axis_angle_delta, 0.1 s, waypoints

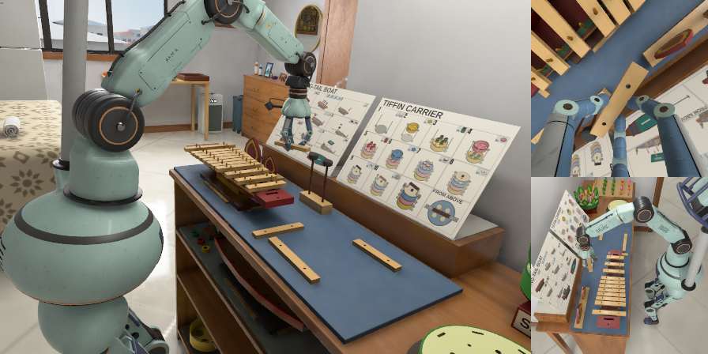R 557 114 190, 1 0 -100, 95 33 1, 28, tips 0 -25 147, 15 11 147, -19 12 146. Base. Camera -144 -860 501, 49 80 -34, 86 -50 7

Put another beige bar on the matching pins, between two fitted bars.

position: -4.7 -1.7 1.6; rotation: -0.02 0.02 1.00 19.2; gripper: 3.1; thumb: 0.0 0.8 -0.1; index: 1.8 -0.5 -0.3; middle: 0.2 0.1 0.0
base: 0.0 0.0 0.0
